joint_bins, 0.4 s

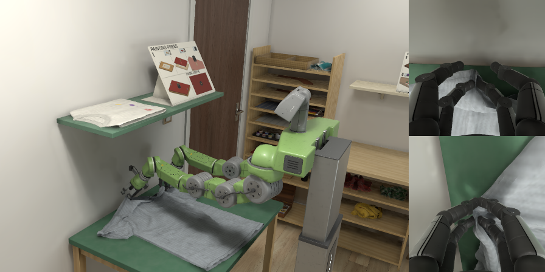R joints 0 51 14 33 155 86 -25, 794 -193 834, 42 0 -91, -91 0 -42, 0, tips 18 -2 147, 18 7 148, -18 6 148, -18 -8 148. L joints -13 59 10 27 9 -69 124, 843 55 885, 61 0 -79, 0 -100 0, 42, tips 19 29 146, 18 -29 147, -18 -10 147, -18 6 148. Torso joints 620. Base. Camera -359 1483 1854, 45 -83 -33, -87 -50 5

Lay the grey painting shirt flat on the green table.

131 126 126 132 133 117 129 1 128 128 128 128 128 128 128 128 128 128 128 128 130 127 125 128 125 136 124 86 128 128 128 128 128 128 128 128 128 128 128 128 128 128 128 128
